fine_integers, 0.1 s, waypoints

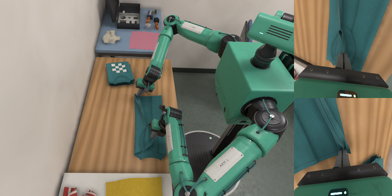R 560 -202 39, 38 -1 -92, 92 0 38, 2. L 479 115 65, 37 -1 -93, -93 1 -37, 2. Base. Camera 566 645 999, -5 -65 -76, -100 1 5
56001,-20247,3875,20066,20034,3918,246,47870,11523,6487,-20048,20294,-3895,211,0,0,0

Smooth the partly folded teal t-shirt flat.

55797,-20260,3512,19923,19883,4133,0,47354,11496,5316,-19936,20154,-4116,0,-24,33,7
